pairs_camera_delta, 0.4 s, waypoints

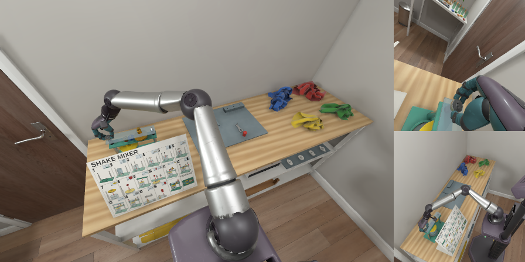R -432 27 780, 2 65 76, -100 5 -1, 20, tips 15 31 124, 24 66 125, 6 66 125, -10 41 63, -21 39 57. Base. Camera 833, 0 -66 -75

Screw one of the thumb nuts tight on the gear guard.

position x=+0 y=+1 z=-2 rotation rx=+0.3 ry=+32.5 rz=+39.1 grip=-15 thumb thumb_x=+2 thumb_y=+13 thumb_z=-4 index index_x=-1 index_y=-7 index_z=-2 middle middle_x=+0 middle_y=-7 middle_z=-3 ring ring_x=+0 ring_y=+0 ring_z=-4 little little_x=+1 little_y=+1 little_z=-3 | base forward=+0 left=+0 turn_left=+0.0
